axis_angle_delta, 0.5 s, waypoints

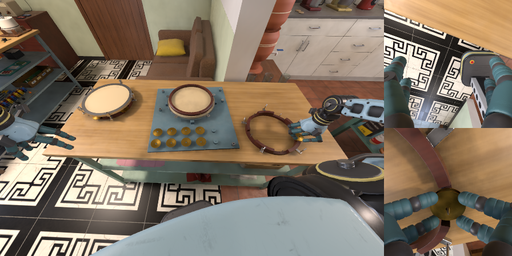R 273 -609 14, -1 0 -100, -61 -79 0, 23, tips 19 -19 109, 19 20 109, -19 19 109, -19 -20 109. L 461 386 153, 0 0 -100, 0 -100 0, 112, tips 19 66 131, 19 -66 131, -19 -66 131, -19 66 131. Base. Head -18 54. Camera 122 -23 549, 55 -17 -82, -30 -95 0

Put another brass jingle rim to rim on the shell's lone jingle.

right position: 0.0 0.0 0.0; gripper: 4.0; thumb: 0.0 -0.9 0.3; index: 0.0 0.9 0.3; middle: 0.0 0.9 0.3; ring: 0.0 -0.8 0.3
left position: 0.0 0.0 0.0
base: 0.0 0.0 0.0
